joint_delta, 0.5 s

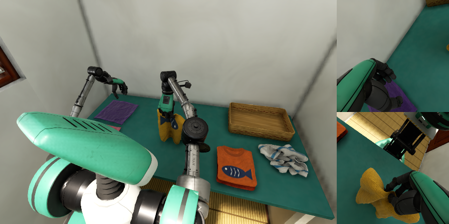R joints 113 -1 -82 37 102 -115 -135, 587 -19 1053, 40 -2 -92, -92 3 -40, 0, tips 19 52 119, 32 58 125, 4 54 125, -12 52 121, -28 53 109. L joints 89 43 -36 68 68 -90 -12, 648 330 1083, 1 0 -100, -91 41 0, 40, tips 14 -19 125, 21 -75 125, 4 -74 125, -13 -75 122, -28 -77 109. Torso joints 202. Base. Camera -109 -244 1651, 74 26 -62, 30 -95 -4

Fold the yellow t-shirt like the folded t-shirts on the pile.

R528497492483525486516500t502524485i488480491m500491495r500500500 L500500500500500500500501t500500500i500500500m500500500r500500500l500500500 B500500500
